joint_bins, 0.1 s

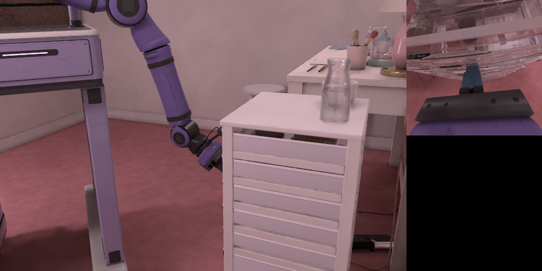R joints -87 103 -5 62 -134 40 -9, 393 637 22, 53 62 -58, 75 -66 0, 0. Camera 1372 211 504, -89 31 -32, 33 94 -3

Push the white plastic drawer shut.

127 127 128 132 127 131 130 8
